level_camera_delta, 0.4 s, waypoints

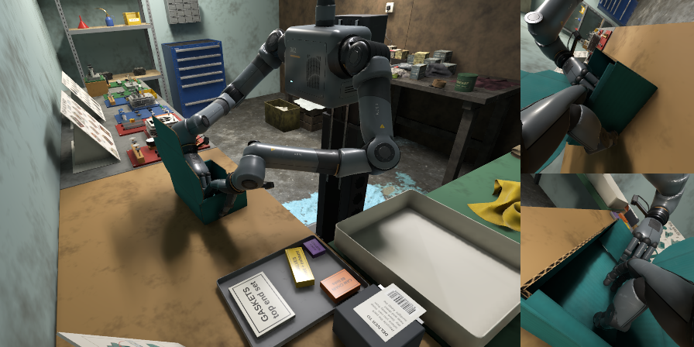R -243 577 886, -15 98 -14, 60 -2 -80, 52, tips 17 13 124, 27 83 124, 6 81 125, -16 81 121. L -160 565 759, -38 92 -10, 54 13 -83, 31, tips 18 -27 122, 26 -76 124, 6 -73 124, -15 -70 121. Base. Camera 597, -2 50 86, 100 5 0

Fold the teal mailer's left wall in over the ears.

R501518501504500501505t500499500i501509501m500499500r500500500 L500503494500500499479t500491498i499510499m500509499r500502499 B500500501
